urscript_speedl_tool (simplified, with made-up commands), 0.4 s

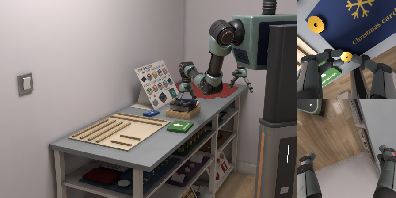R 622 622 2520, 4 100 2, -63 1 78, 126, tips 0 -86 139, 12 85 140, -12 85 140. L 227 657 2256, 0 100 -1, 94 0 34, 16, tips 0 19 129, 12 -16 131, -12 -12 129. Base. Camera 741, 0 26 96, 100 0 0

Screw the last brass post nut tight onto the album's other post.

right: speedl(in_tool([0.000, 0.000, 0.000, 0.00, 0.00, 0.00]), a=5)
right: rq_move(0)
right: set_thumb([0.000, 0.000, 0.000])
right: set_index([0.000, 0.000, 0.000])
right: set_middle([0.000, 0.000, 0.000])
left: speedl(in_tool([0.001, -0.001, 0.000, 0.00, 0.01, 1.86]), a=5)
left: rq_move(254)
left: set_thumb([0.000, -0.003, 0.001])
left: set_index([0.000, 0.006, -0.002])
left: set_middle([0.000, 0.003, 0.001])
set_base([0.000, 0.000, 0.002])
